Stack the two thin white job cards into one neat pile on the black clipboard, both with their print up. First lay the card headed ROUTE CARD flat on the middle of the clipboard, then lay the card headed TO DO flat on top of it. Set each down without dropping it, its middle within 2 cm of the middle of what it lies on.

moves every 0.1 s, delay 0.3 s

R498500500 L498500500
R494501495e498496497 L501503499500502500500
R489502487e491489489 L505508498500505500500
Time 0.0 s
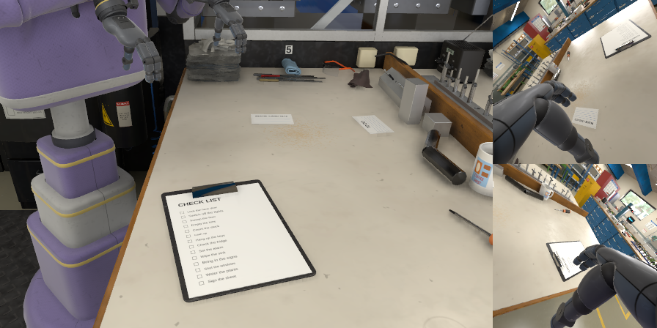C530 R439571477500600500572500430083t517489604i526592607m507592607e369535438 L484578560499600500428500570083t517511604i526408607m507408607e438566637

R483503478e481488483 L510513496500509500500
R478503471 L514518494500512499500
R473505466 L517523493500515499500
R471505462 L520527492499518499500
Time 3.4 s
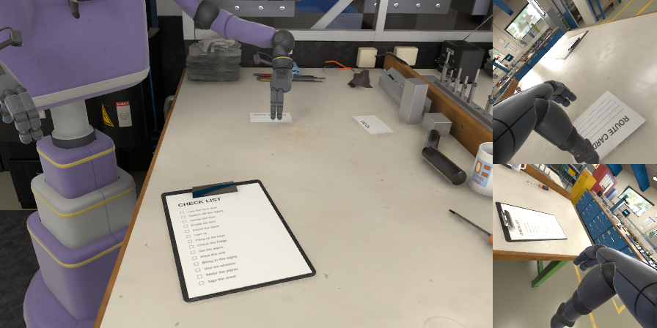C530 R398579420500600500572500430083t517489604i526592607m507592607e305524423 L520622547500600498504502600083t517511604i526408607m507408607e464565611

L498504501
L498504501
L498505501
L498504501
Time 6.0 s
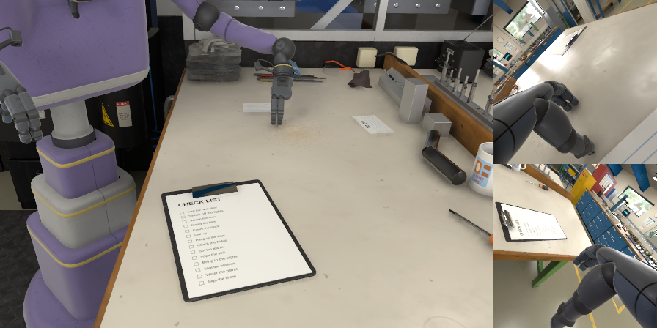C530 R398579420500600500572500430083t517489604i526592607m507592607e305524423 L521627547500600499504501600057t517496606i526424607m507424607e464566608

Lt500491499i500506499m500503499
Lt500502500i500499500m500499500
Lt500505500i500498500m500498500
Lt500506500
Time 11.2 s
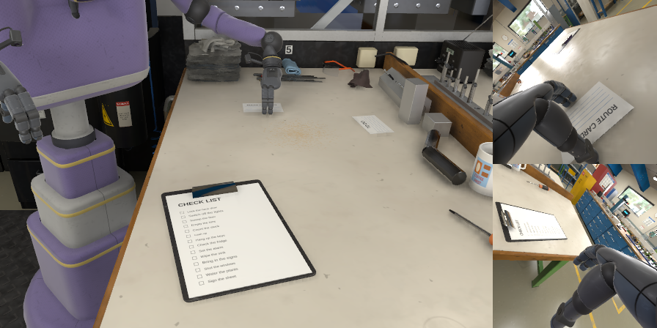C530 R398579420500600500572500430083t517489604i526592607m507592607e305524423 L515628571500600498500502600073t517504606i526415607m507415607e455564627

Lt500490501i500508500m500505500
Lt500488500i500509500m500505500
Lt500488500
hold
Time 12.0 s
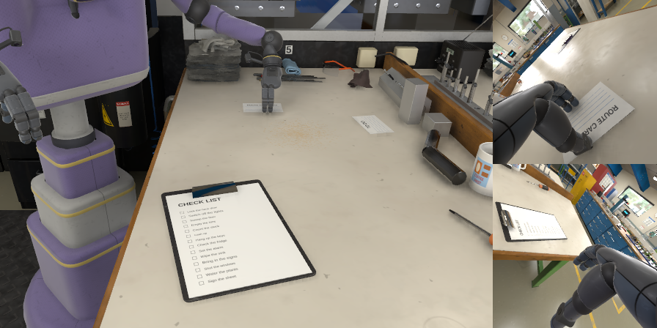C530 R398579420500600500572500430083t517489604i526592607m507592607e305524423 L515627571500600498500502600054t517494606i526424607m507424607e455564627

L497485500
L498473497
L497468492
L494468479500498499500
L491471466500497500500
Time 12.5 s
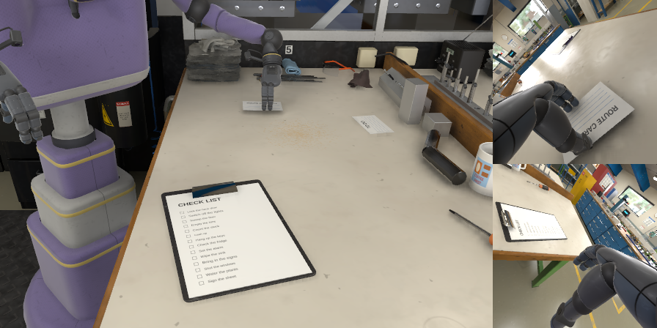C530 R398579420500600500572500430083t517489604i526592607m507592607e305524423 L514624571500600498500502600054t516494606i526424607m507424607e455563629

L489474457500496500500
L488477454500496500500
L487478453499496500500
L488478453499496500500
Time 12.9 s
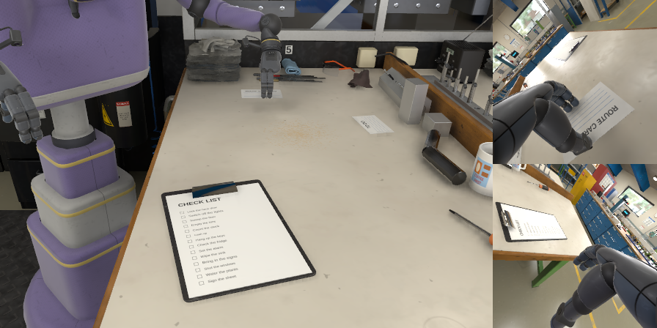C530 R398579420500600500572500430083t517489604i526592607m507592607e305524423 L513612562500600498498502600054t516494606i526424607m507424607e457560630

L488478453500495500500
L488477454500495500500
L488478454499496500500
L488478453499496500500
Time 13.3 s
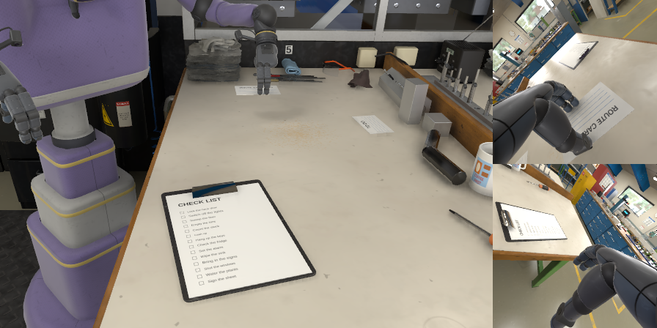C530 R398579420500600500572500430083t517489604i526592607m507592607e305524423 L508601540501600498491502600054t516494606i526424607m507424607e462563619

L488478453500496500500
L488477454500496500500
L488478454500496500500e505502454
L487478454499495500500
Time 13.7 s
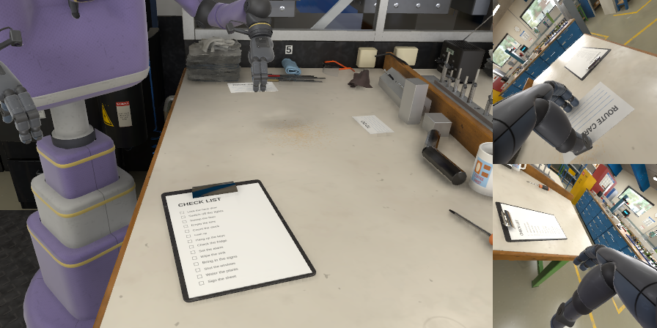C530 R398579420500600500572500430083t517489604i526592607m507592607e305524423 L503591519501600498485502599054t516494606i526424607m507424607e467565604

L487478454499495500500
L488478454500496500500
L488478453500496499500
L488478454500496499500
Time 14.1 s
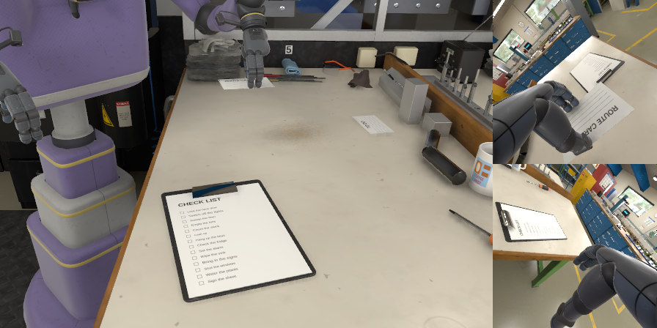C530 R398579420500600500572500430083t517489604i526592607m507592607e305524423 L499581499501600498478502597054t516494606i526424607m507424607e469565584

L488477454500496500500
L488478454500496500500
L487478454499496500500e498474457
L487478454499496500500e499469460
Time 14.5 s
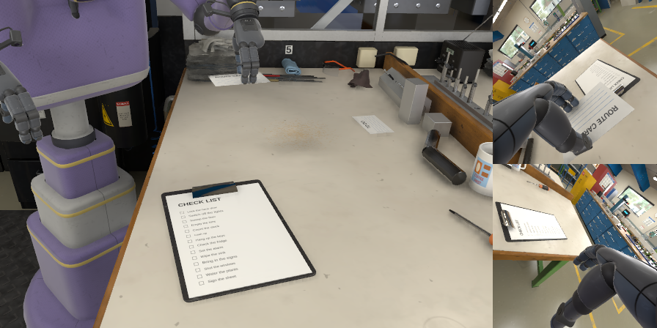C530 R398579420500600500572500430083t517489604i526592607m507592607e305524423 L495573482501600499473502596054t516494606i526424607m507424607e469561569

L488478454499496500500e495467459
L488478454500496500500
L488478456500496499500
L488480460500496499500
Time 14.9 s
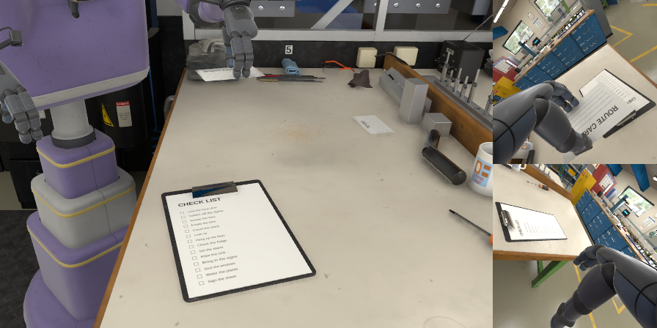C530 R398579420500600500572500430083t517489604i526592607m507592607e305524423 L490562459501600499466502594054t516494606i526424607m507424607e468547547

L489483466499497500500e489460471
L491487473499497500500e492461479
L497492486
hold
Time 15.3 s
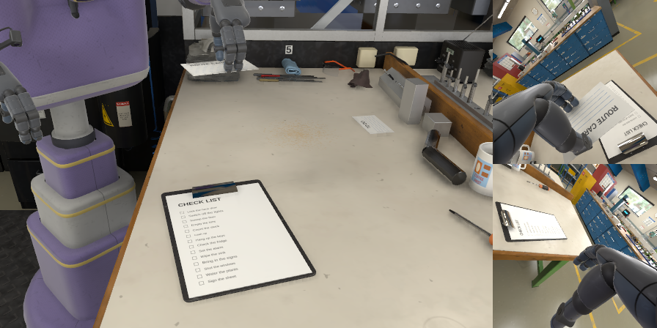C530 R398579420500600500572500430083t517489604i526592607m507592607e305524423 L485554440501600499461501592054t516494606i526424607m507424607e462531531

hold
hold
hold
hold
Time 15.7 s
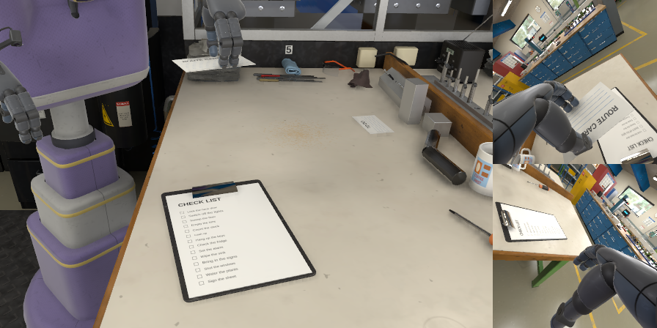C530 R398579420500600500572500430083t517489604i526592607m507592607e305524423 L484551435501600498459502591054t516494606i526424607m507424607e460525528

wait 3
R498501500 L497501501
R498505500e503508499 L497505501e498503497
R498510500e503516499 L498510501e498510496
R499515500e504521499 L498515501e498516496
R499518500e504523499 L498518501e498519496
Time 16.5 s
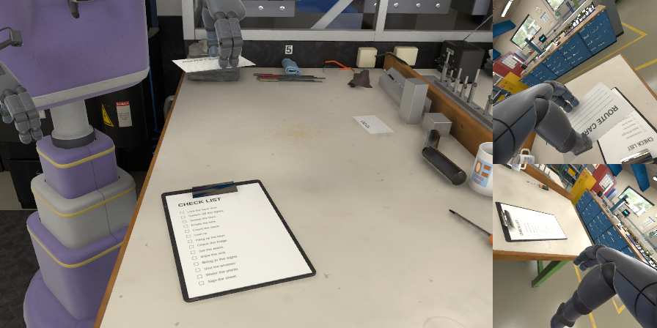C530 R398579420500600500572500430083t517489604i526592607m507592607e305525423 L484551435501600498459502591054t516494606i526424607m507424607e460527528

R499522500e504525499 L498522501e499522497
R498525501e504526499 L498524501e499523497
R498521500e504524498 L498521501501500500500e500521496
R499520500e504523498 L498519501e501521496
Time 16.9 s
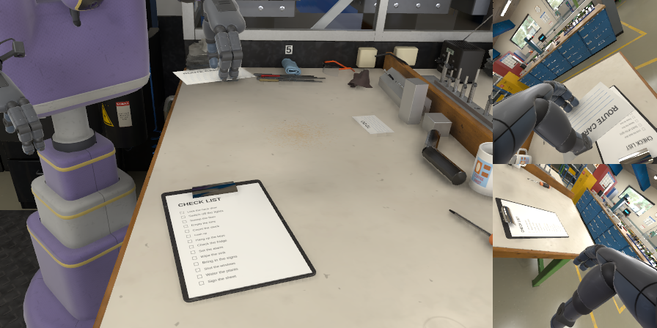C530 R398585420500600500571500430083t517489604i526592607m507592607e305531423 L485557435501600498459502591054t516494606i526424607m507424607e460533528

R499522500e504525498 L497521501e501524497
R498521500e504525498 L498521501e502524497
R498522500e503525498 L499522500e502524497
R498523500e504526498 L498522500e502525497
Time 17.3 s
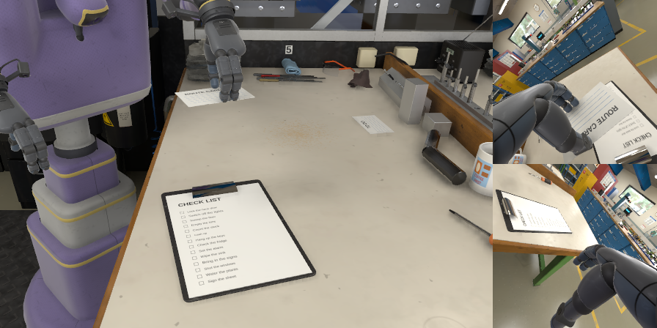C530 R398595420500600500572500430083t517489604i526592607m507592607e305542422 L485567435501600499459501591054t516494606i526424607m507424607e461544527

R498523500e504526498 L498523501e502526497
R498521500e504524497 L498521501e503525497
R499521500e504524497 L498521501e503525497
R499521500e504525497 L498520501e503524497
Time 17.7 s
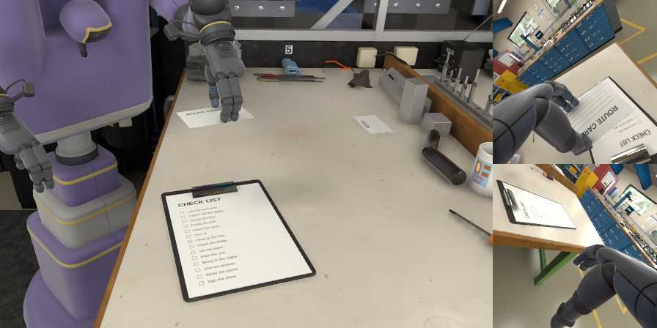C530 R398605420500600500572500430083t517489604i526592607m507592607e305552422 L485577435501600499459501591054t516494606i526424607m507424607e462556527

R499521500501500500500e504524497 L499521500e503524497
R498522501e504525497 L499522500e503525497
R499521500500500500500e504525497 L498521501e503525497
R499521500e504524497 L498520501e503524497
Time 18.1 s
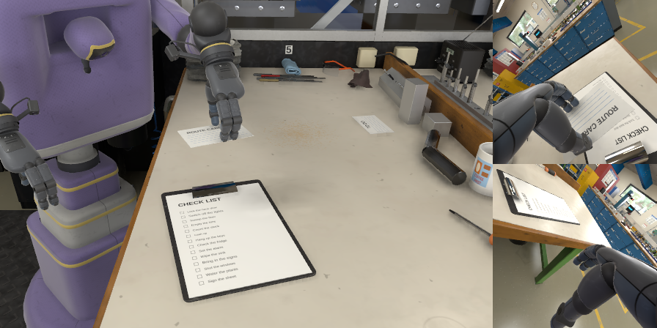C530 R398614420500600500572500430083t517489604i526592607m507592607e305562421 L485586435501600499459501591054t516494606i526424607m507424607e463568526

R498519500e504522497 L498518500e503523496
R498521500e503523497 L498520500e503525496
R498521500e504524496 L498519500e503525496
R498522500e504525497 L498522501e504527496
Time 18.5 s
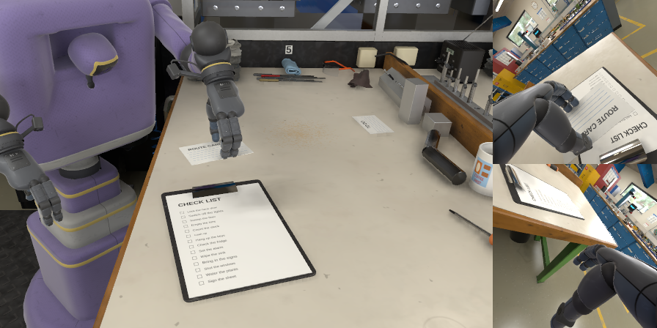C530 R398623420500600501572500430083t517489604i526592607m507592607e306572420 L485595435501600499459501591054t516494606i526424607m507424607e465580525

R499521500e504525496 L498521501e504527497
R499522501e504525496 L498521501e503527496
R499520501e504524497 L498519500e503525496
R498517500e503523497 L498517500e503524495
